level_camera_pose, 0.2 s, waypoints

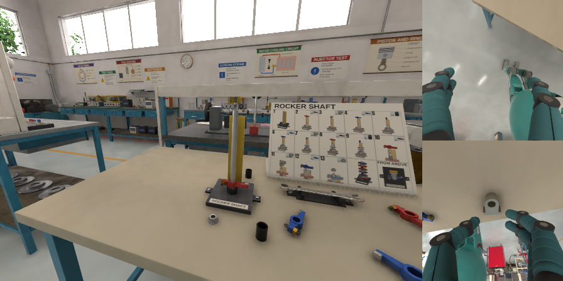R 516 216 125, -22 89 -40, 87 -1 -50, 44, tips 0 -31 145, 12 30 146, -12 30 147. L -366 -61 102, -1 100 0, 100 1 7, 126, tips 0 75 145, 12 -74 147, -12 -74 147. Base. Head 5 15. Camera 282, 0 26 97, 100 0 0
R629554281478589460587499450044t500500500i500500500m500500500 L409485275499600500600501507126t500500500i500500500m500500500 B500500500 E500500

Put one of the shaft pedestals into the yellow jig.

R629562281478589460587500451045i500499500
